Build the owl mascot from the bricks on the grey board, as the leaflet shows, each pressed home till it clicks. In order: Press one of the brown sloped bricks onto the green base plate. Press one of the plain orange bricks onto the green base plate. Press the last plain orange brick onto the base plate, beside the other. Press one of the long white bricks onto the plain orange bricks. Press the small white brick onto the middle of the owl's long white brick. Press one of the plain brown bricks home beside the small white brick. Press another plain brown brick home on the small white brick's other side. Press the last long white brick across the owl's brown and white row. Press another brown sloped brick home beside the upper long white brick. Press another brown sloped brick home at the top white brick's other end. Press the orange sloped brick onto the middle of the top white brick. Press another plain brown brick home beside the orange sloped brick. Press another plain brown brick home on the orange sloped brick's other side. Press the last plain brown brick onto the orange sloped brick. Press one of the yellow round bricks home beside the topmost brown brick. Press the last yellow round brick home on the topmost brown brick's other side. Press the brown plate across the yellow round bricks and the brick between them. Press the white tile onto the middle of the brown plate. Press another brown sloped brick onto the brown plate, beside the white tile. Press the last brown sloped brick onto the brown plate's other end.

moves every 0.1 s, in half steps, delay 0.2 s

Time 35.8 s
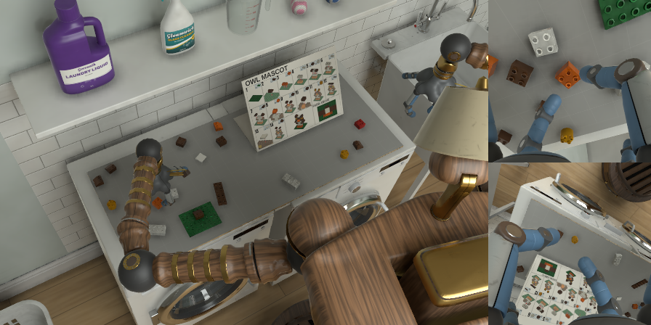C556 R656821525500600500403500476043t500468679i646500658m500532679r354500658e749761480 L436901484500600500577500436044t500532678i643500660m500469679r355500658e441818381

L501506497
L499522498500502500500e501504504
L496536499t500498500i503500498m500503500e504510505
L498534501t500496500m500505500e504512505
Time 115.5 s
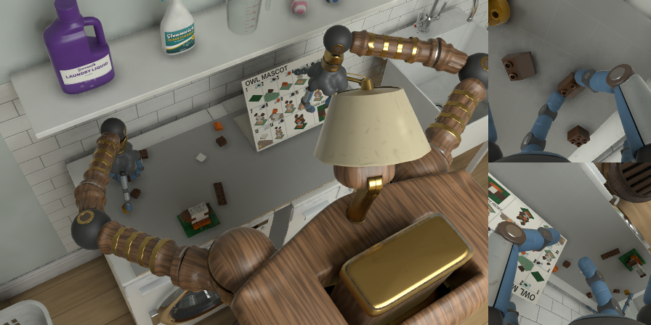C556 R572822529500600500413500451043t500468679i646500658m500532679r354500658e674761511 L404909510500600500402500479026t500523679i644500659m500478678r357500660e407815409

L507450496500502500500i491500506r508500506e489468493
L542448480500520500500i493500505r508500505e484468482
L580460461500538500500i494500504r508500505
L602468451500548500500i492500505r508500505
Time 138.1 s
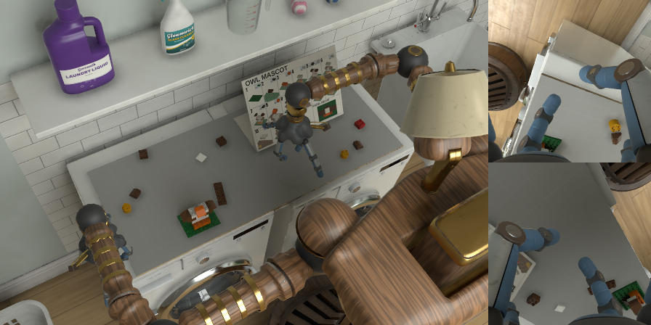C556 R560878524506599491423499436044t500468679i646500657m500532678r354500657e655804563 L404887419500600500401500486044t500532678i646500658m500468679r354500657e461803332

R607510574498478494500e606498494
R608514576498480494500e602492489
R607514574499480496500e600492483
R605508574499480496500e594494479
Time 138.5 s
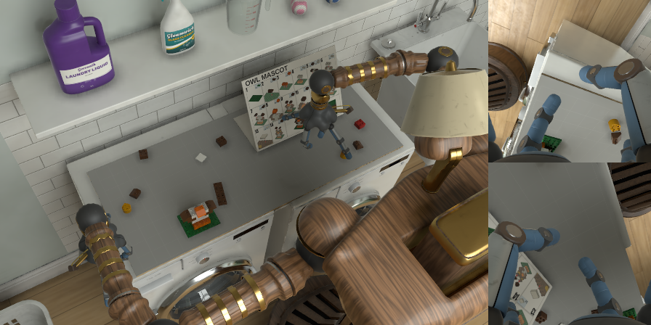C556 R584881540510599491435499424044t500468679i646500657m500532678r354500657e680803561 L404887419500600500401500486044t500532678i646500658m500468679r354500657e461804332

R605510574499480496500e593494475
R606514576499482496500e586488473
R606510576501482496500e577486472
R606510576501480496500e570488470
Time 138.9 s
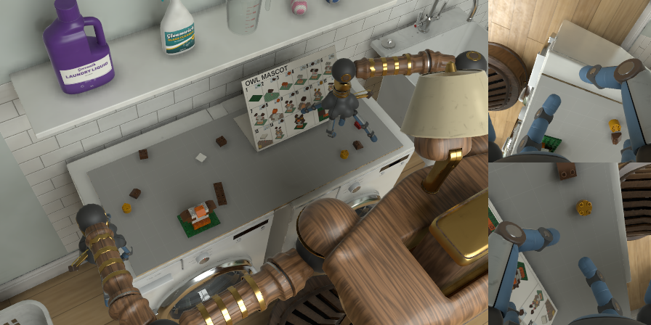C556 R607883557513599491447499415044t500468679i646500657m500532678r354500657e701802556 L404887419500600500401500486044t500532678i646500658m500468679r354500657e461804332

R605512574501478496500e564488470
R607514574499478496500e559492470
R606512572501478496500e555490469
R606506572501482496500e547488471
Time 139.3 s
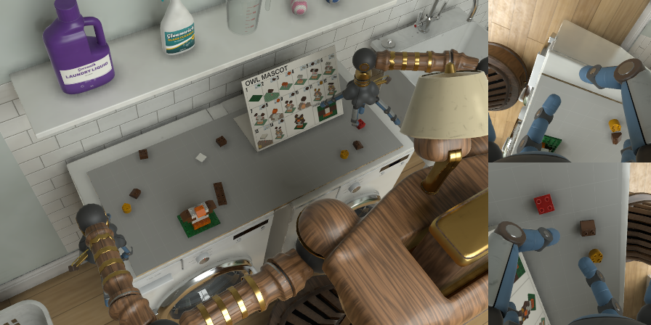C556 R630885573516598492462499408044t500468679i646500657m500532678r354500657e716800548 L404887419500600500401500486044t500532678i646500658m500468679r354500657e461803332

R604502573501488496500e543486471
R589508582501498496500e523492486
R560520590501506496500e495510504
R501528597503514497500e446514535
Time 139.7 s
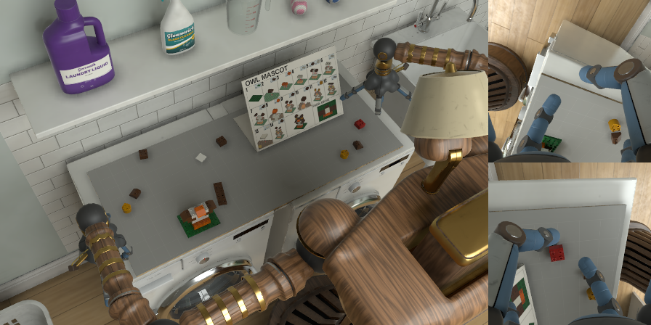C556 R652886590520598492470498404044t500468679i646500657m500532678r354500657e726799542 L405887419500600500401500486044t500532678i646500658m500468679r354500657e461804332

R449540593503516497500
R426532588503510495500
R431528576e398522547
R448520558e418510534
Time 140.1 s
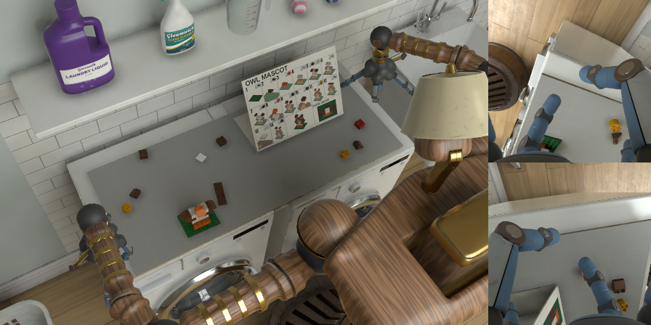C556 R646893611521597490462498408044t500468679i646500657m500532678r354500657e710804552 L404887419500600500401500486044t500532678i646500658m500468679r354500657e461803332

R463514540504498499500
R479508520
R491504505
R498500501
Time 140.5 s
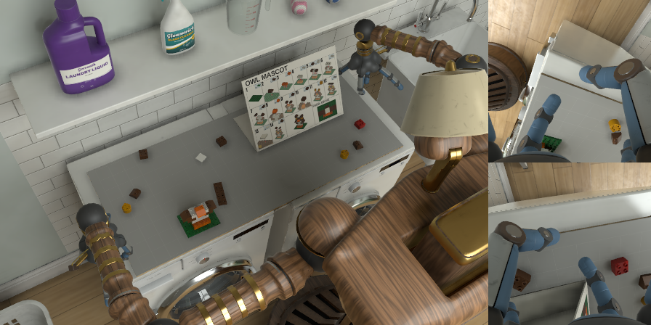C556 R638896620523597490462499407044t500468679i646500657m500532678r354500657e697806557 L404887419500600500401500486044t500532678i646500658m500468679r354500657e461803332

hold
hold
hold
hold
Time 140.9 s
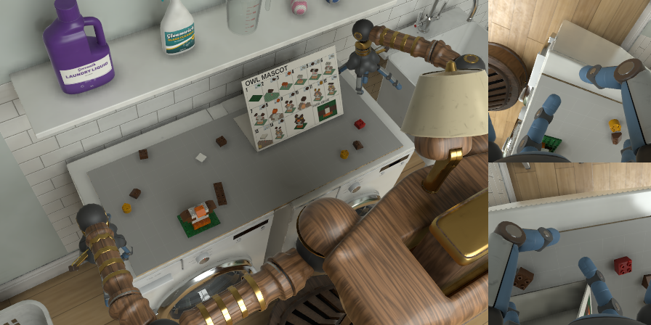C556 R638896620522597491463500407044t500468679i646500657m500532678r354500657e697806557 L404887419500600500401500486044t500532678i646500658m500468679r354500657e461803332

R500502500
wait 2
R501500497
hold
R508504480
R517514450
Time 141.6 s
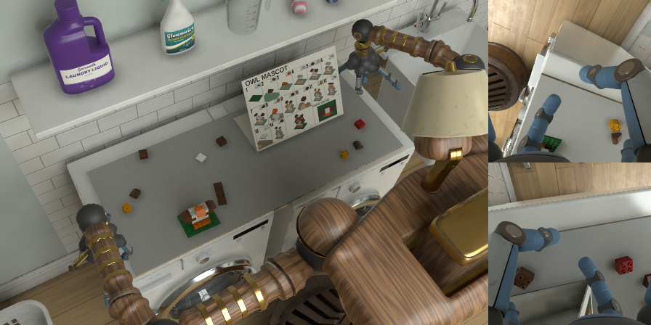C556 R637896620522597491462500407044t500468679i646500657m500532678r354500657e696806557 L404887419500600500401500486044t500532678i646500658m500468679r354500657e461803332

R520524447
R513534470e518514492
R504540492e494514502
R500540500
